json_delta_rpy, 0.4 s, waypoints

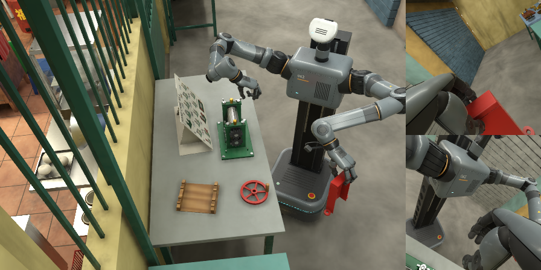R 394 -234 416, 0 -1 -100, -49 87 -1, 31, tips 16 23 123, 26 70 125, 6 70 125, -13 40 67. L 616 271 327, 11 22 -97, -38 -89 -24, 31, tips 17 -22 123, 26 -69 124, 6 -69 124, -13 -42 57. Base. Camera 1584 288 1547, -57 -39 -73, -48 87 -9

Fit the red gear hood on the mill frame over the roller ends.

{"right": {"position": {"x": 1.3, "y": -2.7, "z": -0.9}, "rotation": {"roll": 0.1, "pitch": 0.1, "yaw": 0.0}, "thumb": {"thumb_x": 0.1, "thumb_y": 0.1, "thumb_z": 0.0}, "index": {"index_x": -0.1, "index_y": 0.7, "index_z": -0.4}, "middle": {"middle_x": 0.0, "middle_y": 0.6, "middle_z": 0.0}, "ring": {"ring_x": -0.1, "ring_y": 0.1, "ring_z": -0.6}}, "left": {"position": {"x": 2.4, "y": -3.1, "z": 0.2}, "rotation": {"roll": 0.1, "pitch": 0.1, "yaw": 0.0}, "grip": 0.16, "thumb": {"thumb_x": 4.2, "thumb_y": -32.1, "thumb_z": -11.1}, "index": {"index_x": -1.0, "index_y": 16.8, "index_z": -5.0}, "middle": {"middle_x": 0.0, "middle_y": 14.6, "middle_z": -5.6}, "ring": {"ring_x": 0.0, "ring_y": -1.0, "ring_z": -1.0}}, "base": {"forward": 39.1, "left": -3.2, "turn_left": -9.7}}
